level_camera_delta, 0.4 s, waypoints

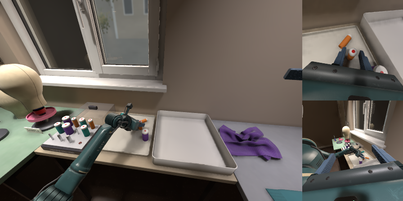R 251 63 143, -87 7 49, 48 -17 86, 110. L -69 438 476, 47 64 61, 79 0 -61, 39. Base. Camera 493, 0 50 87, 100 0 0

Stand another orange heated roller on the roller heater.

L500500500500500500461 B500500500
